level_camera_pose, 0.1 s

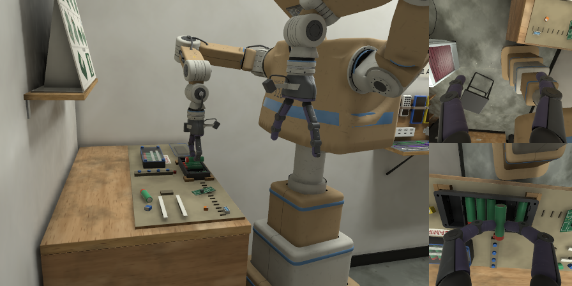R -55 357 1140, 0 100 0, 31 0 -95, 12, tips 0 -15 130, 0 13 130. L 184 180 740, 0 100 0, -42 0 91, 126, tips 0 75 146, 0 -74 147. Base. Camera 413, 1 25 97, 100 -4 0
R486589535500600500531500405012t500500500i500500500 L546545435500600500458500591126t500500500i500500500 B500500500

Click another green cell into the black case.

R486591535501600500527500404000t500506497i500490495
